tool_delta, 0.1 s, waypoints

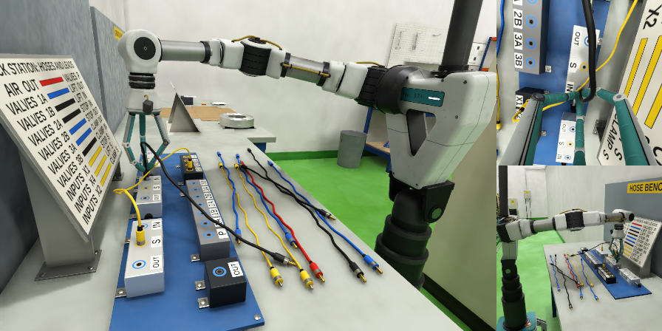R -254 271 677, -1 100 -1, -100 -1 6, 2, tips 0 -5 197, 9 6 199, -4 4 198. Base. Camera 354, 2 35 94, 100 -6 0

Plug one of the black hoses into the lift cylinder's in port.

R497499504502505500514t500506495i484490491m511493492 B500500500
